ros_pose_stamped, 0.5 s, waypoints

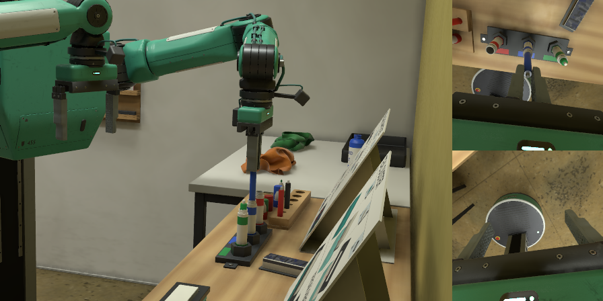R 458 -202 255, 0 0 -100, 0 -100 0, 110. L 652 71 179, -1 1 -100, 32 -95 -1, 12. Base. Camera 1360 -1026 453, -57 80 -19, 81 58 4
right_pose: {position: {x: 0.4584, y: -0.2021, z: 0.2549}, orientation: {x: -1.000, y: 0.000, z: 0.001, w: 0.000}}
right_gripper: {position: 0.1100}
left_pose: {position: {x: 0.6516, y: 0.0709, z: 0.1788}, orientation: {x: -0.986, y: -0.164, z: 0.002, w: 0.003}}
left_gripper: {position: 0.0118}
base: {forward: 0.0000, left: 0.0000, turn_left: 0.000}

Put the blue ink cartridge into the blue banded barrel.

right_pose: {position: {x: 0.4584, y: -0.2022, z: 0.2551}, orientation: {x: -1.000, y: 0.000, z: 0.001, w: 0.000}}
left_pose: {position: {x: 0.6523, y: 0.0714, z: 0.1425}, orientation: {x: -0.986, y: -0.164, z: 0.002, w: 0.003}}
left_gripper: {position: 0.0079}
